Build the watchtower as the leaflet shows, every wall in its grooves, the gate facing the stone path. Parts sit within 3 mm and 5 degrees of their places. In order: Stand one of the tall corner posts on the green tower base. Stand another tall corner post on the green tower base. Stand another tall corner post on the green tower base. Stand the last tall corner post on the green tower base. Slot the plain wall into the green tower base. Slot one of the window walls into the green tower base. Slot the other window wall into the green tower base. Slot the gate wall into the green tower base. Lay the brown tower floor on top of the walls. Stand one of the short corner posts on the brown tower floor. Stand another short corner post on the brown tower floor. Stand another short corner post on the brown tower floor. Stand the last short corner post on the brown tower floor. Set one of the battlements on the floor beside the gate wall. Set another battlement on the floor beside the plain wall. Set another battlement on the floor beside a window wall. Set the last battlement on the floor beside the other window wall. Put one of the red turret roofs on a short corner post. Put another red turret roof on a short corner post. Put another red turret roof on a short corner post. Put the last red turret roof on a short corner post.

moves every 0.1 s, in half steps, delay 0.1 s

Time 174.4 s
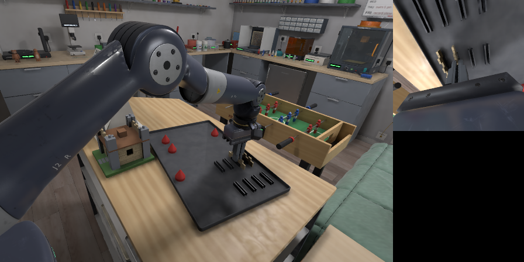C530 R540604388500600500412500453004e483517332

R496476498
R486454497500504500500
R459442493500516500500
R433444491500528500500
R421448490500536500500
R419458490500536502500
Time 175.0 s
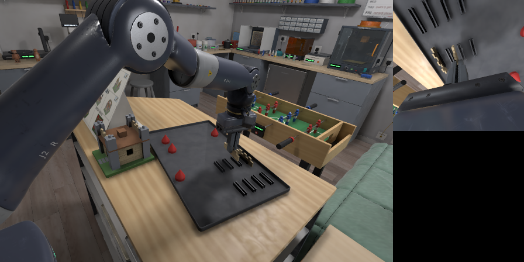C530 R529592386500600500406500466004e474502328

R421466490500536502500
R423470492500538500500
R429472491500536500500
R429472491500536500500
R431474491500536502500
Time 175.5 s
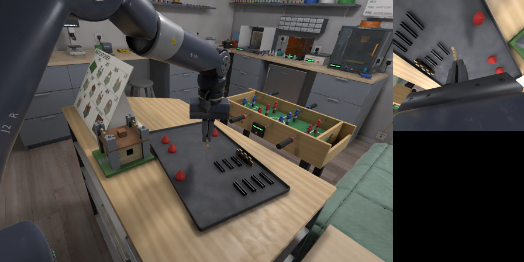C530 R511584385500600500400500498004e463491324

R429474489500538502500
R429474489500536500500
R429474491500536500500
R429474491500536502500
R431476491500536502500
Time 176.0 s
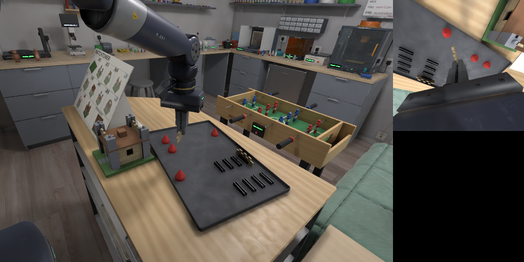C530 R492578382500600500405500532004e451482318

R429476491500536500500
R425476489500536500500
R421474490500536502500
R417476490500538502500
R413484490500536502500
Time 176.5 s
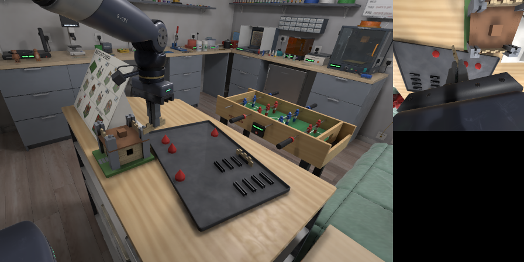C530 R472571380500600499421500562004e441476311

R417496488500532502500
R445514492500520502500
R474528496
R492522499500502500500
hold
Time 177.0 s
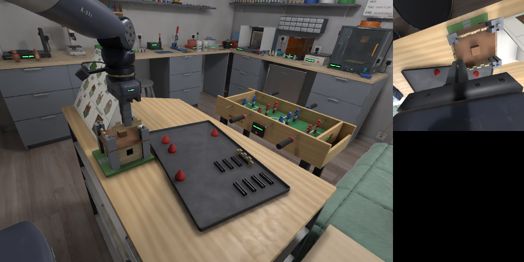C530 R454573378499600499437500578004e434474307

hold
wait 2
R502500498
R504500498
hold
hold
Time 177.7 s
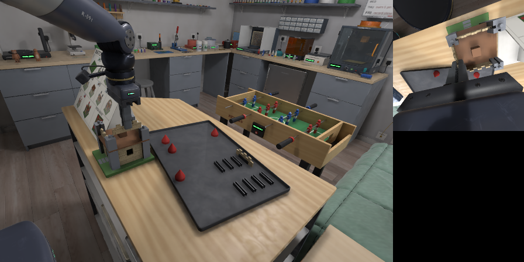C530 R455574378500600499438500578004e434474308

R500498498
hold
R500500498
R498504498
R498508498500500502500
R500508498
R502508498
R500508498
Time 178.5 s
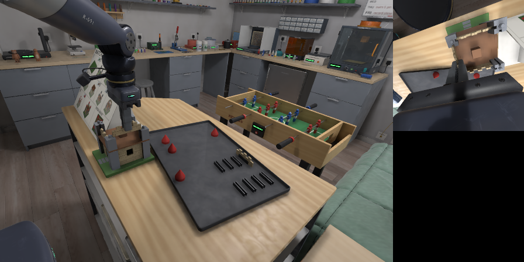C530 R454576378499600499438500578004e435474309

R500506498
hold
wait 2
R500518498
R500536498
R500538498
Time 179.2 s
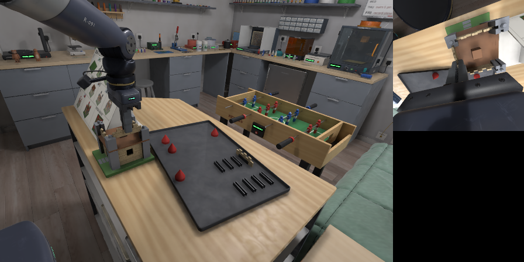C530 R454578378499600499438500578004e435475310

R500526498
R500514498
hold
hold
hold
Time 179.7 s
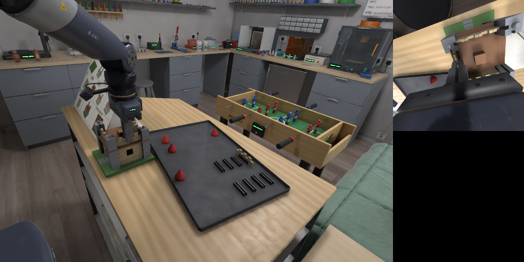C530 R454584378499600499438500578004e436476313

R502498498500500500514
hold
hold
hold
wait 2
R500476498
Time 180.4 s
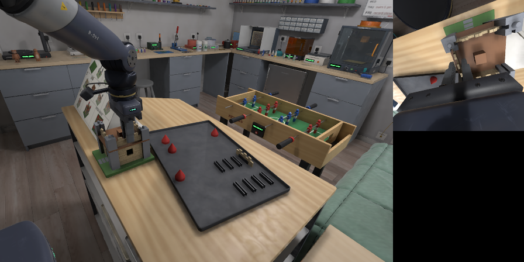C530 R455584378499600499438500578018e436476313

R506452498500498500500
R534438501502486498500
R565440507504474496500
R585466510504466496500
R593492511504464496500
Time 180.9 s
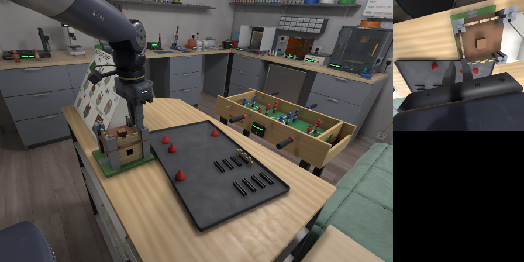C530 R464572380501600501428500569018e437474308

R595508511504464496500
R589512509504464496500
R587516510506462496500
R581518510506464498500
R579520510506464498500
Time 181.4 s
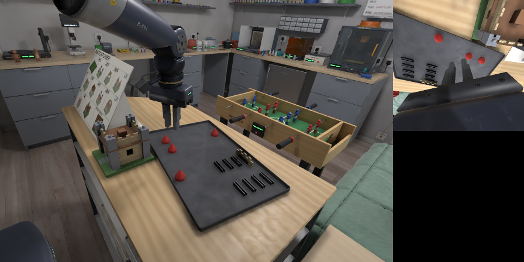C530 R488575383502600506408500540018e447479314

R579520510506462498500
R577518508506462498500
R577518508506464498500
R577518508506464498500
R579520510508464499500
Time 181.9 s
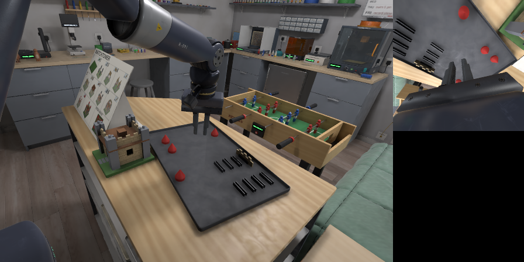C530 R510580386500599512400499506018e460486319

R579520510508464499500
R581522508506464500500
R585524510506464500500
R587528510506464502500
R585534510506466502500
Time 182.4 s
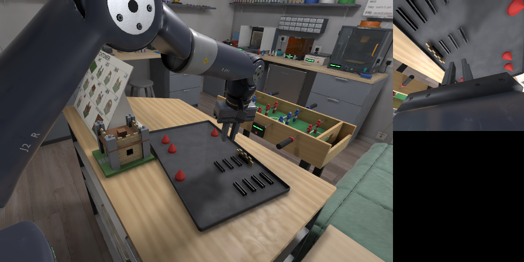C530 R532587390494598517404499472018e475500324

R577540508504470502500
R553540506504478500500
R530536502502488500500
R512520499
hold
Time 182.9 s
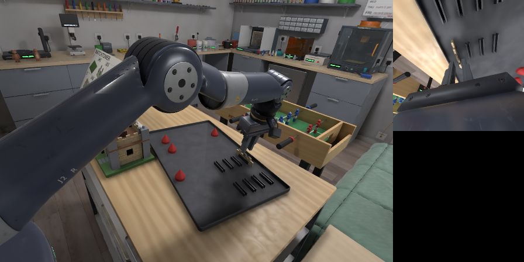C530 R547597392489598518412498453018e489521328

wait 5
R498498498
hold
hold
R498512498
R498524498502498500500
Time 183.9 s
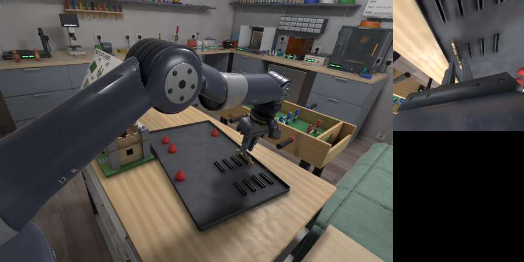C530 R547597392489598518412499453018e489522328

R500528498
R500524498
R498516498
hold
hold
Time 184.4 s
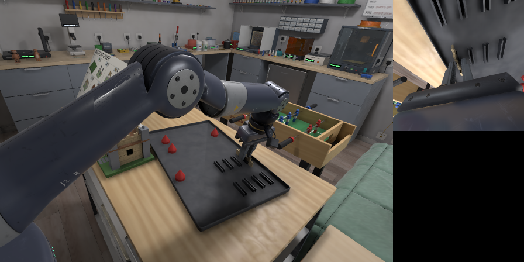C530 R547604392489598519412499452018e490524329

R500498500500500500483
hold
R500498498
hold
hold
